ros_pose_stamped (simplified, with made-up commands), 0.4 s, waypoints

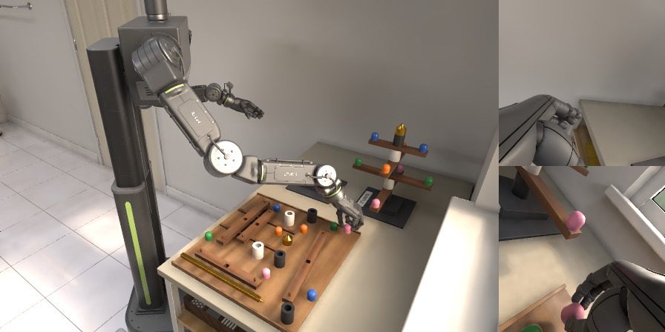R 613 -317 50, 0 0 -100, 94 -33 0, 17, tips 13 24 104, 20 53 105, 6 54 105, -8 33 53, -17 33 48. L 371 259 200, 61 -61 -51, -63 -76 16, 81, tips 13 10 103, 18 -89 104, 3 -90 105, -11 -90 102, -24 -88 86. Base. Camera 257 -1151 742, 5 87 -49, 100 -6 -1
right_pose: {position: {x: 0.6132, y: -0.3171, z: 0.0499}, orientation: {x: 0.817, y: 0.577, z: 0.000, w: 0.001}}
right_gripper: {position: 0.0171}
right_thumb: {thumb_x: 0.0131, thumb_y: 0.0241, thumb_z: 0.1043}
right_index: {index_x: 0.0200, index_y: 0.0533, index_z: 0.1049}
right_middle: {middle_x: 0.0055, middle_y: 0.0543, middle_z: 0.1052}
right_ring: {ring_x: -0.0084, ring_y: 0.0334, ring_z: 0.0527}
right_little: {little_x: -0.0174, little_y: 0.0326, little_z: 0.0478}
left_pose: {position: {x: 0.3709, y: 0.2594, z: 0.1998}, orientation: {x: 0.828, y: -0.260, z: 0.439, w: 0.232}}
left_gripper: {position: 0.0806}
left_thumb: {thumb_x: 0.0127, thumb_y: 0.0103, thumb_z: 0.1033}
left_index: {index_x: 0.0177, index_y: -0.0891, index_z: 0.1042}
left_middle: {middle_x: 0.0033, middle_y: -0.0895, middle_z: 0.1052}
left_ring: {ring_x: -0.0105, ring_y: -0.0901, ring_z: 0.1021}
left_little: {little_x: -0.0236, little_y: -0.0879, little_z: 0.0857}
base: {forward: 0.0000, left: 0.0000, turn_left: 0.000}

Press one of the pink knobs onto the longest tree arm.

right_pose: {position: {x: 0.5432, y: -0.3200, z: 0.0772}, orientation: {x: 0.816, y: 0.577, z: -0.001, w: 0.000}}
right_gripper: {position: 0.0012}
right_thumb: {thumb_x: 0.0141, thumb_y: 0.0377, thumb_z: 0.1004}
right_index: {index_x: 0.0189, index_y: 0.0466, index_z: 0.1030}
right_middle: {middle_x: 0.0050, middle_y: 0.0478, middle_z: 0.1027}
right_ring: {ring_x: -0.0083, ring_y: 0.0333, ring_z: 0.0496}
right_little: {little_x: -0.0173, little_y: 0.0327, little_z: 0.0452}
left_pose: {position: {x: 0.3699, y: 0.2590, z: 0.2003}, orientation: {x: 0.828, y: -0.260, z: 0.439, w: 0.231}}
